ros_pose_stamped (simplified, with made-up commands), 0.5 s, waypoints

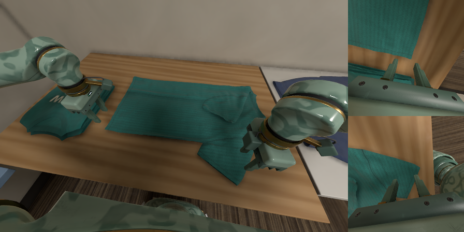R 323 -187 89, -10 0 -100, -100 0 10, 43. L 409 322 91, 0 0 -100, -100 -1 0, 43. Base. Head 9 54. Camera 189 11 447, 58 9 -81, 15 -99 0
right_pose: {position: {x: 0.3231, y: -0.1872, z: 0.0893}, orientation: {x: 0.707, y: -0.705, z: -0.033, w: 0.035}}
right_gripper: {position: 0.0432}
left_pose: {position: {x: 0.4093, y: 0.3220, z: 0.0908}, orientation: {x: 0.710, y: -0.704, z: 0.002, w: 0.000}}
left_gripper: {position: 0.0426}
base: {forward: 0.0000, left: 0.0000, turn_left: 0.000}
head: {pan: 0.150, tilt: 0.948}

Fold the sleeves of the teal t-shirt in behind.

right_pose: {position: {x: 0.3233, y: -0.1871, z: 0.0888}, orientation: {x: 0.707, y: -0.706, z: -0.033, w: 0.035}}
left_pose: {position: {x: 0.4102, y: 0.3220, z: 0.0910}, orientation: {x: 0.710, y: -0.704, z: 0.002, w: 0.000}}
base: {forward: -0.0226, left: 0.0000, turn_left: -0.002}
